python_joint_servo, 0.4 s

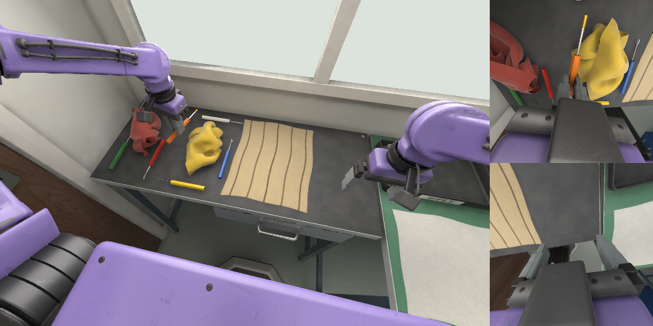R joints 159 52 28 132 -38 -81 77, 374 -230 922, 0 0 -100, -1 -100 0, 94. L joints 148 42 19 108 -35 -71 34, 483 304 890, 0 0 -100, -26 -96 0, 12. Torso joints 657. Base. Head 12 58. Camera 117 14 1359, 52 11 -85, 21 -98 0
right.servo_j([2.775, 0.914, 0.486, 2.308, -0.672, -1.419, 1.336])
right.gripper.move(0.094)
left.servo_j([2.589, 0.728, 0.329, 1.879, -0.604, -1.241, 0.596])
left.gripper.move(0.012)
torso.move(0.657)
base.move(0.000, 0.000, 0.000)
head.move(0.211, 1.013)

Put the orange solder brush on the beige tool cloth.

left.servo_j([2.559, 0.685, 0.460, 1.957, -0.613, -1.257, 0.429])
left.gripper.move(0.008)
